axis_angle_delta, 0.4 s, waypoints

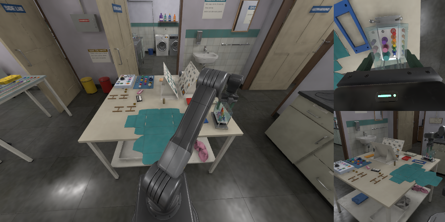R 550 -489 141, 0 0 -100, -16 -99 0, 82. Base. Head -4 40. Camera -83 -9 674, 76 -5 -65, -7 -100 0

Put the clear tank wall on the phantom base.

position: -0.3 0.1 -0.8; rotation: -0.76 -0.65 0.01 0.6; gripper: 7.2
base: 0.0 0.0 0.0
head: 0.1 0.0
